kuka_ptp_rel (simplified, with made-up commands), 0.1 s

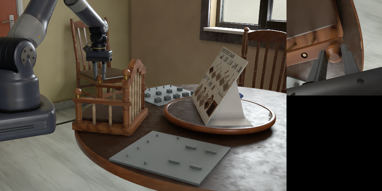R joints -39 49 75 0 56 -11, 462 324 167, 0 0 -100, -76 65 0, 27. Torso joints 546. Base. Camera -83 -1221 535, 43 86 -27, 90 -44 1

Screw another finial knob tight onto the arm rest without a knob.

PTP_REL {A1 -0.01, A2 0.00, A3 0.00, A4 -0.01, A5 0.01, A6 11.93}
GRIP(0.1)
